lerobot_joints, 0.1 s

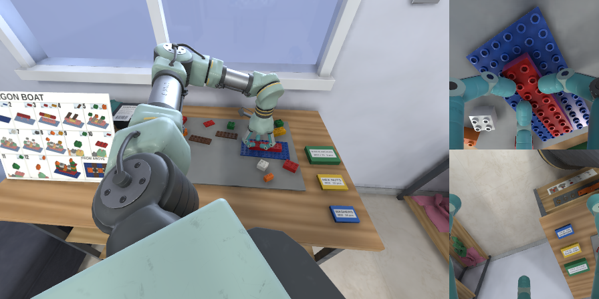R joints 113 35 -79 105 -116 136 114, 425 -153 314, 0 0 -100, 0 100 0, 142, tips 0 -82 147, 71 41 147, -71 41 147. L joints 105 69 -120 102 -114 88 54, 437 445 37, -1 1 -100, 65 76 0, 26, tips 0 25 133, 16 -9 132, -17 -10 133. Torso joints 266. Base. Head 59 46. Camera 66 71 542, 35 60 -72, 86 -51 0
{"right_j1.pos": 112.9, "right_j2.pos": 34.9, "right_j3.pos": -79.4, "right_j4.pos": 104.9, "right_j5.pos": -116.1, "right_j6.pos": 136.3, "right_j7.pos": 114.3, "right_grip.pos": 100, "right_thumb_x.pos": 0.0, "right_thumb_y.pos": -81.8, "right_thumb_z.pos": 146.7, "right_index_x.pos": 70.7, "right_index_y.pos": 40.8, "right_index_z.pos": 146.7, "right_middle_x.pos": -70.7, "right_middle_y.pos": 40.8, "right_middle_z.pos": 146.7, "left_j1.pos": 105.1, "left_j2.pos": 69.5, "left_j3.pos": -120.5, "left_j4.pos": 101.5, "left_j5.pos": -113.9, "left_j6.pos": 87.6, "left_j7.pos": 54.1, "left_grip.pos": 18, "left_thumb_x.pos": 0.0, "left_thumb_y.pos": 25.2, "left_thumb_z.pos": 132.9, "left_index_x.pos": 15.9, "left_index_y.pos": -9.4, "left_index_z.pos": 132.1, "left_middle_x.pos": -16.9, "left_middle_y.pos": -9.7, "left_middle_z.pos": 132.9, "t1.pos": 265.6, "forward.pos": 0.0, "left.pos": 0.0, "turn_left.pos": 0.0, "pan.pos": 59.3, "tilt.pos": 46.0}

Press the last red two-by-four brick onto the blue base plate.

{"right_j1.pos": 112.9, "right_j2.pos": 35.0, "right_j3.pos": -79.4, "right_j4.pos": 104.9, "right_j5.pos": -116.1, "right_j6.pos": 136.3, "right_j7.pos": 114.3, "right_grip.pos": 100, "right_thumb_x.pos": 0.0, "right_thumb_y.pos": -81.8, "right_thumb_z.pos": 146.7, "right_index_x.pos": 70.7, "right_index_y.pos": 40.8, "right_index_z.pos": 146.8, "right_middle_x.pos": -70.7, "right_middle_y.pos": 40.8, "right_middle_z.pos": 146.8, "left_j1.pos": 106.9, "left_j2.pos": 68.6, "left_j3.pos": -119.9, "left_j4.pos": 102.4, "left_j5.pos": -113.8, "left_j6.pos": 90.1, "left_j7.pos": 54.1, "left_grip.pos": 25, "left_thumb_x.pos": 0.0, "left_thumb_y.pos": 26.9, "left_thumb_z.pos": 132.8, "left_index_x.pos": 22.2, "left_index_y.pos": -13.0, "left_index_z.pos": 132.1, "left_middle_x.pos": -22.4, "left_middle_y.pos": -13.2, "left_middle_z.pos": 132.9, "t1.pos": 265.6, "forward.pos": 0.0, "left.pos": 0.0, "turn_left.pos": 0.0, "pan.pos": 59.3, "tilt.pos": 46.0}
